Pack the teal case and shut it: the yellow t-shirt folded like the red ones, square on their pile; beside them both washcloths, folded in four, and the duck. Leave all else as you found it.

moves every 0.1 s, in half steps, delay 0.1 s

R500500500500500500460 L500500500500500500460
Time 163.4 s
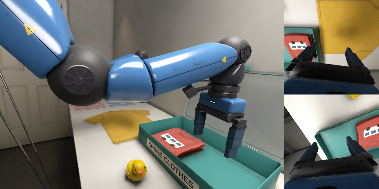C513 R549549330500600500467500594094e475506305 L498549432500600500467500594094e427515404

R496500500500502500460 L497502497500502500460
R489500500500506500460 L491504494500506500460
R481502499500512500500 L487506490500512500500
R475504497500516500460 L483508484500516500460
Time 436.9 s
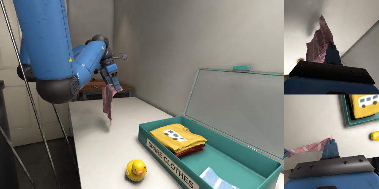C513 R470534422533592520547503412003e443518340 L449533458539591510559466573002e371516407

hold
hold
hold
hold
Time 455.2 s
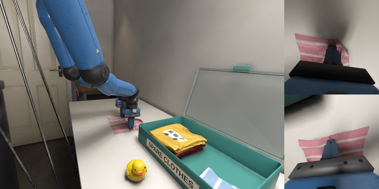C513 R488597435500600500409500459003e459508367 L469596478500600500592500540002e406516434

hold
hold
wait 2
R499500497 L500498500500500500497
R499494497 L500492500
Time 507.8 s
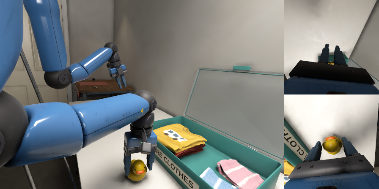C513 R501586345499600500406499467068e456518279 L471537457529594517581466547020e413519389

hold
R500498500501500498497
hold
R500500500500500500497
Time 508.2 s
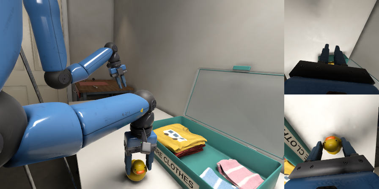C513 R501586345500600500406500467062e456518279 L471537457529594517581466547020e413519389

hold
R500500500500500500497
hold
R500500500500500500497
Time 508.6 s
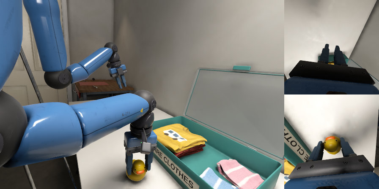C513 R501586345500600500406500467056e456518279 L471537457529594517581466547020e413519389

hold
R500500500500500500497
hold
R500498500500500500497
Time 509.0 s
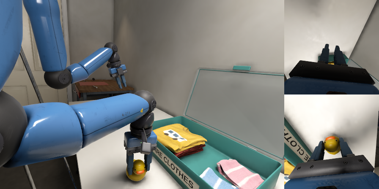C513 R501586345500600500406500467050e456518279 L471537457529594517581466547020e413519389

hold
R500500500500500500497
hold
R500500500500500500497
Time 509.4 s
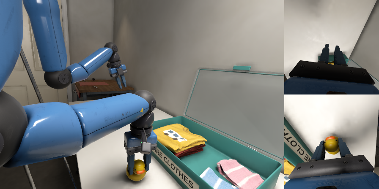C513 R501586345500600500406500467044e456518279 L471537457529594517581466547020e413519389

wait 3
R500494500
R500486500
R501480498500502500500
R501476498
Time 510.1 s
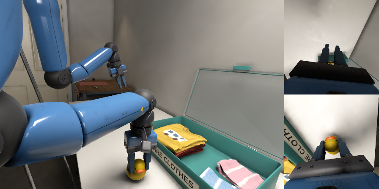C513 R501585345500600500406500467043e456518279 L471537457529594517581466547020e413519389

R500468500500504500500
R500464500500504500500
R500462500500504500500
R503462499500506500500
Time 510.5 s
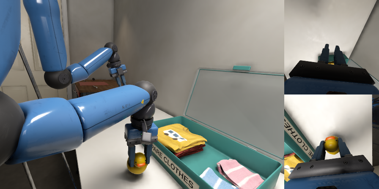C513 R501578345500600500405500469043e456518278 L471537457529594517581466547020e413519389

R503462499499510502500
R504462500499514502500
R510464502500516500500
R516466502498520499500
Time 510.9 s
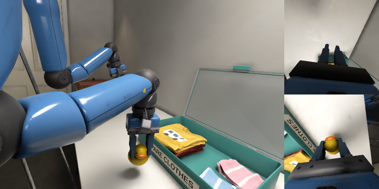C513 R502570344499600500403500476043e456518279 L471537457529594517581466547020e413519389

R522466505498522499500
R524468505500522500500
R526472506500520500500
R526478504500522500500
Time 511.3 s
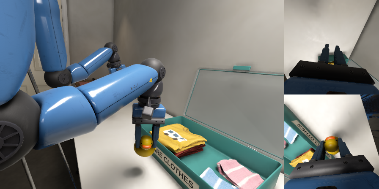C513 R506562345500600500400500492043e459519283 L471537457529594517581466547020e413519389

R528484505500526500500
R528490505500530500500
R532492506500532500500
R536492506500534500500
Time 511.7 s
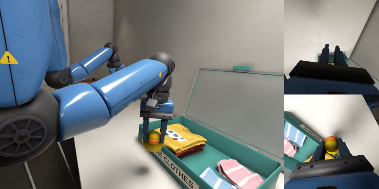C513 R512559346500600500401500512043e462519288 L471537457529594517581466547020e413519389

R538492507500534500500
R540494508500534500500
R542494508501534498500
R541496510501534498500
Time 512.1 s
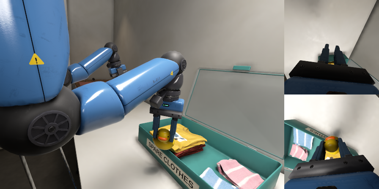C513 R521557348499600500407499537043e467519293 L471537457529594517581466547020e413519389

R539498509500534500500
R539500509500532500500
R539502511498528499500
R539506511498526499500
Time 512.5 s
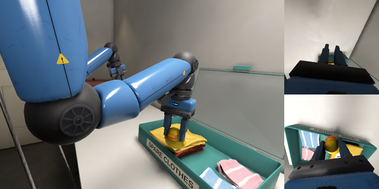C513 R530557350500600500420500560043e473518298 L471537457529594517581466547020e413519389

R540508512500526500500
R540512514501528498500
R538514513501526498500
R534514512500522500500
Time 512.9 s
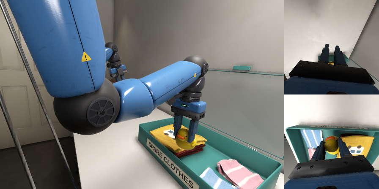C513 R539559353500600500434500575043e479516302 L471537457529594517581466547020e413519389

R528512511500520500500
R522510509501516498500
R519508507501512498500
R513506505500508500500
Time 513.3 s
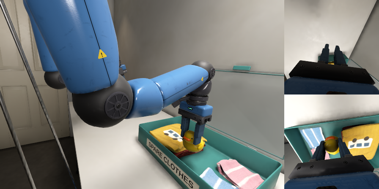C513 R545562355500600500446500584043e484515306 L471537457529594517581466547020e413519389

hold
R502500501
hold
hold
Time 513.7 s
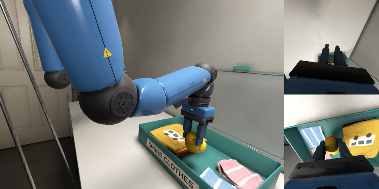C513 R547563356500600500449500586043e485514307 L471537457529594517581466547020e413519389

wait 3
R499498497502502501500
hold
R498500499500500500500
R500500500
hold
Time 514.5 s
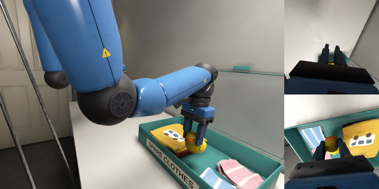C513 R547563356500600500450500587043e485515306 L471537457529594517581466547020e413519389

R500500500
R500506500
R500516500
R500524500
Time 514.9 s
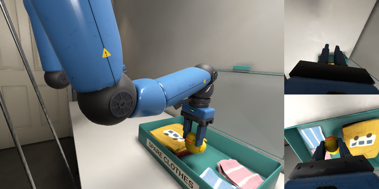C513 R547564356500600500450500586043e485515306 L471537457529594517581466547020e413519389

R500528500
R500530500
R502530501
R502530501
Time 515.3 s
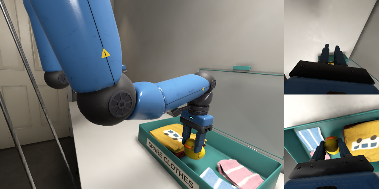C513 R547571356500600500450500586043e485515306 L471537457529594517581466547020e413519389

R500530500
R500530500
R499530502
R499530502
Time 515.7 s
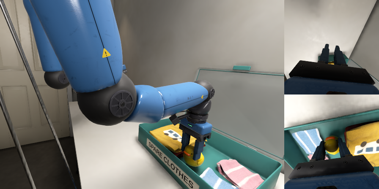C513 R547578356500600500450500586043e485515306 L471537457529594517581466547020e413519389

R500526500
R500518500
R500510500
hold
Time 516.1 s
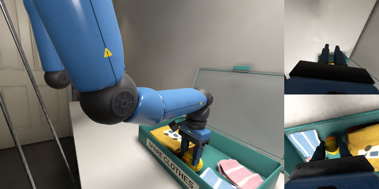C513 R547583356500600500450500586043e485514307 L471537457529594517581466547020e413519389

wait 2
R500500500
R500504500
R500506500
R500506500
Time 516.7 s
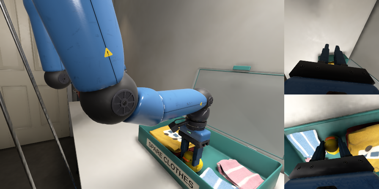C513 R548584356500600500450500586043e486514307 L471537457529594517581466547020e413519389

R500506500
R500506500
R500504500
R500500500
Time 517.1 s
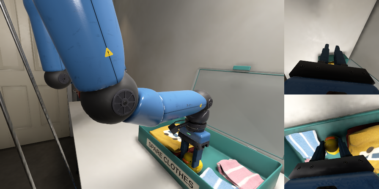C513 R547585356500600500450500586043e486514307 L471537457530594517581466547020e413518389

hold
hold
hold
hold
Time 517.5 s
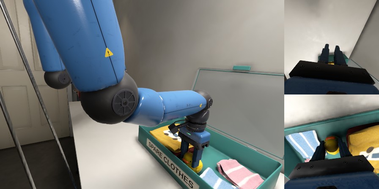C513 R547585356500600500450500586043e486514307 L471537457529594517581466547020e413519389

hold
R501500498500500500518
hold
hold
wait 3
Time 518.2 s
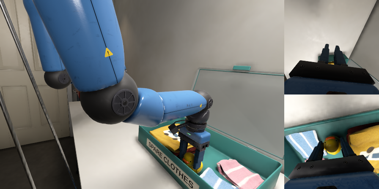C513 R548585356500600500450500586060e486514307 L471537457529594517581466547020e413519389

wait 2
R500496500
R500488500
R498480499
R498472499
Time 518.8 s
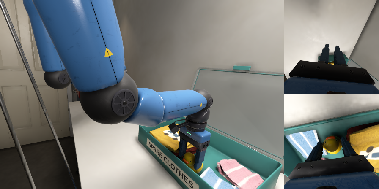C513 R548584356500600500450500586061e486514307 L471537457529594517581466547020e413519389

R498466499
R500462500
R500460500501502498500
R500462500502502494500
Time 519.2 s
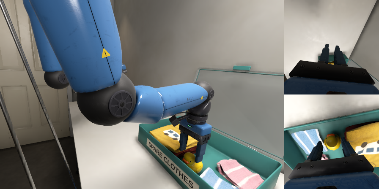C513 R547577356500600500450500586061e485515306 L471537457529594517581466547020e413519389

R500462500504500491500
R499462502504500491500
R499462502506500491500
R501464503506500491500
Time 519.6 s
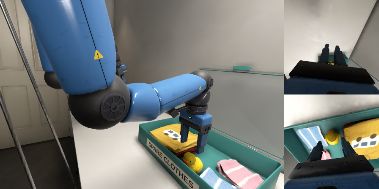C513 R547568356506600503451501587061e482516304 L471537457529594517581466547020e413519389

R501468503506500491500
R501476503503500493500
R499486502501500496500
R500494500
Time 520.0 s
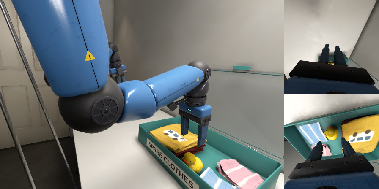C513 R548561357512599506451500587061e480516303 L471537457529594517581466547020e413519389

R500498500
hold
hold
hold
R502494501501496498488 L496500500
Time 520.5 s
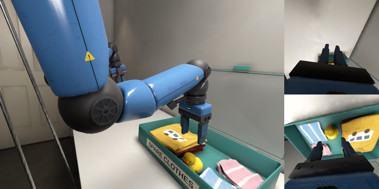C513 R547561357512599507451500587061e480516303 L471537457529594517581466547020e413519389

R503488503499492497500 L493502501500498500500
R504480506500490496500 L490504504497496501500
R507474509500488494500 L485506505497496501500
R509470510499484493500 L483508506497494501500
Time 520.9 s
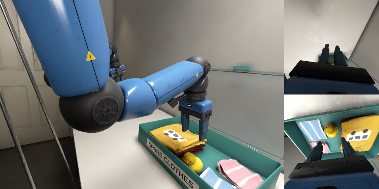C513 R548557358515599507445502584061e480516303 L470538458529594517580467549020e413519389

R513464512499480493500 L480510507497494503500
R514458514497476490500 L475510507497494503500
R517454517498474488500 L473512508497492503500
R520450521498474488500 L470514510497490503500
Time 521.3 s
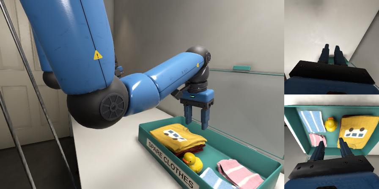C513 R551549361520598509433507574049e482516305 L465540459527595516579469554020e412519388

R520448521498472488500 L470512510497490503500
R521448522499472487500 L470512510497492503500
R523446522499472487500 L470514510497492503500
R525446523498472488500 L470514510497490503500
